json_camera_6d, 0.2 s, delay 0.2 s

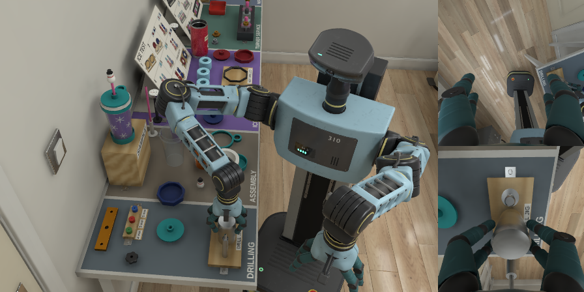R 24 239 1313, 0 70 71, 100 6 -6, 48, tips 19 -32 131, 19 32 131, -19 32 131, -19 -32 131. L 223 266 899, 0 70 71, -88 -34 34, 112, tips 19 66 131, 19 -66 131, -19 -66 131, -19 66 131. Base. Camera 1192, 0 -70 -71
{"right": {"position": [0.024, 0.239, 1.313], "rotation": [0.081, -0.710, 0.700, 0.997, 0.060, -0.055], "gripper": 0.048, "thumb": [0.019, -0.032, 0.131], "index": [0.019, 0.032, 0.131], "middle": [-0.019, 0.032, 0.131], "ring": [-0.019, -0.032, 0.131]}, "left": {"position": [0.223, 0.266, 0.899], "rotation": [-0.482, 0.624, -0.614, -0.876, -0.345, 0.337], "gripper": 0.112, "thumb": [0.019, 0.066, 0.131], "index": [0.019, -0.066, 0.131], "middle": [-0.019, -0.066, 0.131], "ring": [-0.019, 0.066, 0.131]}, "base": [0.000, 0.000, 0.000]}

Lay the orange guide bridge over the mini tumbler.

{"right": {"position": [0.013, 0.202, 1.277], "rotation": [0.081, -0.710, 0.700, 0.997, 0.060, -0.055], "gripper": 0.055, "thumb": [0.019, -0.036, 0.131], "index": [0.019, 0.035, 0.131], "middle": [-0.019, 0.036, 0.131], "ring": [-0.019, -0.036, 0.131]}, "left": {"position": [0.223, 0.265, 0.899], "rotation": [-0.482, 0.624, -0.614, -0.876, -0.345, 0.338], "gripper": 0.112, "thumb": [0.019, 0.066, 0.131], "index": [0.019, -0.066, 0.131], "middle": [-0.019, -0.066, 0.131], "ring": [-0.019, 0.066, 0.131]}, "base": [0.000, 0.000, 0.000]}
